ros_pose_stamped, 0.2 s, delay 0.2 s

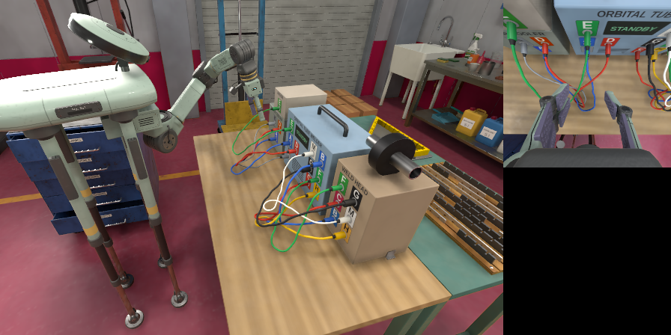R 580 -246 1114, 26 -8 -96, -27 -96 0, 60. Base. Camera 33 -1096 1549, 42 70 -57, 86 -52 0
pose: {position: {x: 0.5799, y: -0.2465, z: 1.1139}, orientation: {x: 0.981, y: -0.136, z: 0.134, w: 0.020}}
gripper: {position: 0.0597}
base: {forward: 0.0000, left: 0.0000, turn_left: 0.000}

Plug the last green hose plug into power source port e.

pose: {position: {x: 0.5674, y: -0.2430, z: 1.1178}, orientation: {x: 0.982, y: -0.136, z: 0.130, w: 0.019}}
base: {forward: 0.0002, left: -0.0001, turn_left: 0.000}
